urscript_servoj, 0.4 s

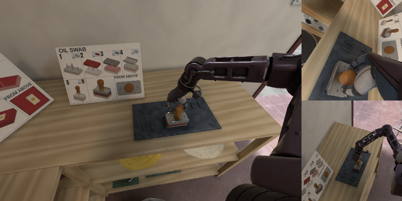R joints 115 61 -127 108 -76 57 157, 438 -246 111, -17 -31 -94, 44 82 -35, 34, tips 13 15 104, 20 60 105, 5 62 105, -8 36 47, -18 35 43. Torso joints 641. Camera 127 -26 543, 66 -20 -72, -29 -96 0
servoj([2.0104, 1.0653, -2.2205, 1.8841, -1.3328, 1.0000, 2.7477])
rq_move(148)
set_thumb([0.013, 0.015, 0.104])
set_index([0.020, 0.060, 0.105])
set_middle([0.005, 0.062, 0.105])
set_ring([-0.008, 0.036, 0.047])
set_little([-0.018, 0.035, 0.043])
set_torso([0.641])

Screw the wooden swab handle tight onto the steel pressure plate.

servoj([2.0063, 1.0687, -2.2164, 1.8818, -1.3254, 1.0035, 2.7206])
rq_move(142)
set_thumb([0.013, 0.012, 0.104])
set_index([0.020, 0.062, 0.105])
set_middle([0.005, 0.064, 0.105])
